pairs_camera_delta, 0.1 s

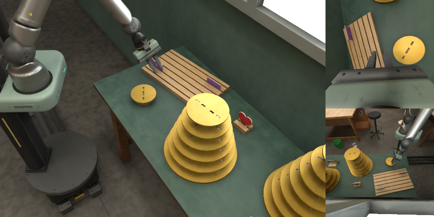R -23 -182 1349, 47 70 54, -79 60 -9, 20. Base. Camera 1054, 0 -65 -76

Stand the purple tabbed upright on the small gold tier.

position x=-3 y=-27 z=+45 rotation rx=-5.0 ry=-5.3 rz=-0.1 | base forward=+0 left=+0 turn_left=+0.0
